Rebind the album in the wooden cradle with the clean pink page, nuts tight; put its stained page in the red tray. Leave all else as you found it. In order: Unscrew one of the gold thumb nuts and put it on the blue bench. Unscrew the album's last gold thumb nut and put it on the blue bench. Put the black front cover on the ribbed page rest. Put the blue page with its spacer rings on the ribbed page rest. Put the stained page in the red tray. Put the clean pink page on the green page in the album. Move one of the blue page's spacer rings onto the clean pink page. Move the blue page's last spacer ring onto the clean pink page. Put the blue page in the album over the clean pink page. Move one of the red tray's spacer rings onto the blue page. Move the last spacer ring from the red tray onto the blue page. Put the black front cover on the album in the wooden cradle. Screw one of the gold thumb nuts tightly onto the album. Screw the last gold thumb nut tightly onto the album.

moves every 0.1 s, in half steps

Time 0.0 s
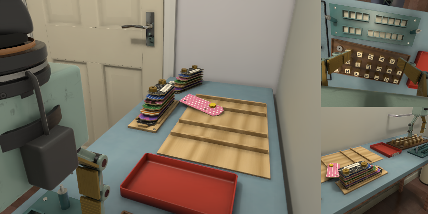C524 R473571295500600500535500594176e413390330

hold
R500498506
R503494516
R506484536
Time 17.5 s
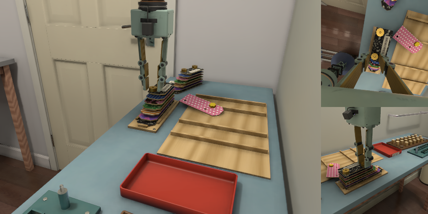C524 R497566458500600500597500474037e424398417

R500500500500584500500
R500500500500574500500
R500500500500544500500
hold
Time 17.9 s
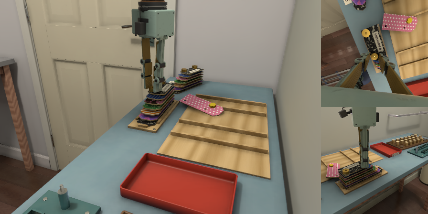C524 R497566458500600500567500426037e424398417

hold
R500500500500500500480
hold
hold
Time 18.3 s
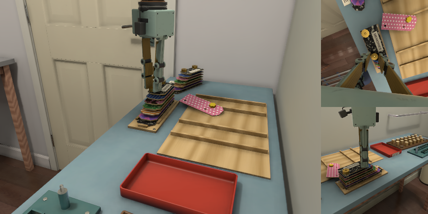C524 R497566458500600500567500425029e424398417

hold
hold
hold
R500500500500490500500
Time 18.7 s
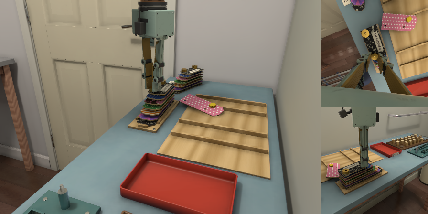C524 R497566458500600500567500425027e424398417

R500500500500460500500
R500500500500430500500
R500500500500416500500
R500500500500416500500
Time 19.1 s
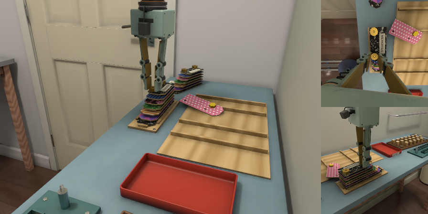C524 R497566458500600500591500459027e424398417

R500500500500416500500
R500500500500416500500
R500500500500416500500
R500500500500416500500
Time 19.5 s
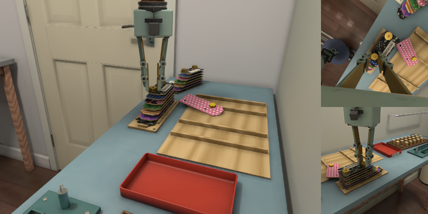C524 R497566458500600500598500518027e424398417

R500500500500416500500
R498500501500416500500
R498500501500416500500
R500500500500414500500
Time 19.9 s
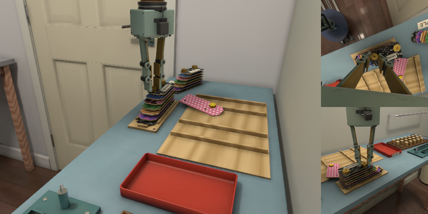C524 R497566458500600500576500565027e423397417

R500500500500416500500
R500500500501416502500
R500500500500416500500
R500500500500416500500
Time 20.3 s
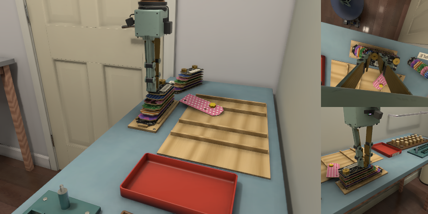C524 R497566458500600500518500598027e424398417

R500500500500416500500
R500500500500416500500
R500500500500416500500
R500500500500416500500
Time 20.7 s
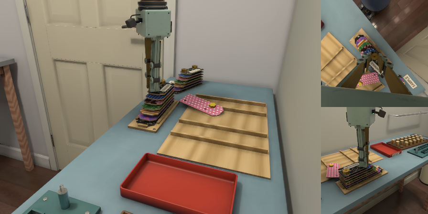C524 R497566458500600500458500591027e423398417

R500500500500416500500
R500500500500416500500
R500500500500416500500
R500500500500416500500
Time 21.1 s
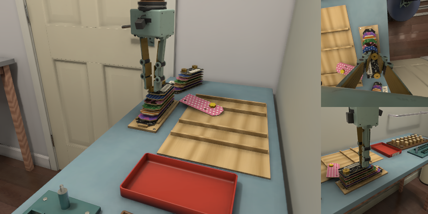C524 R497566458500600500414500551027e423397417

R500500500500416500500
R500500500500416500500
R500500500500414500500
R502500499500414500500
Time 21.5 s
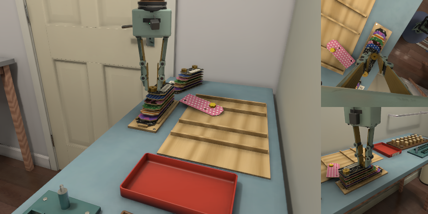C524 R497566458500600500400500492027e423397417

R502500499500416500500
R500500500500416500500
R500500500500416500500
R500500500500416500500
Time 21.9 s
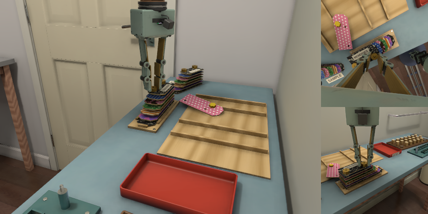C524 R497565458500600500422500437027e424397417

R500500500500416500500
R500500500500416500500
R500500500500416500500
R500500500500416500500
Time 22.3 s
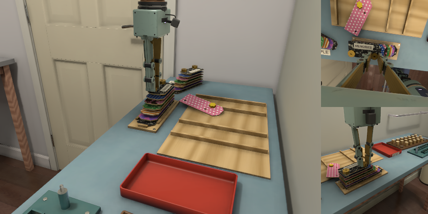C524 R497565458500600500472500404027e424398417

R500500500500416500500
R500500500500418500500
R500500500500442500500
hold
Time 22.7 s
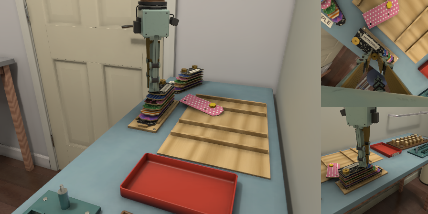C524 R497565458500600500526500403027e424397417

R500500500500496500500
hold
R500500500500500500510
hold
hold
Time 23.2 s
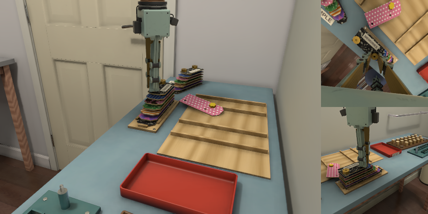C524 R497565458500600500528500404028e424397417

hold
R500500500500502500500
R500500500500528500500
R500500500500560500500
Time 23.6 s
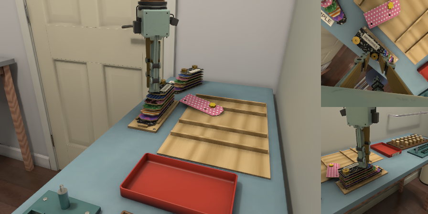C524 R497565458500600500521500402038e424397417

R500500500500580500500
R500500500500584500500
R500500500500584500500
R500500500500584500500
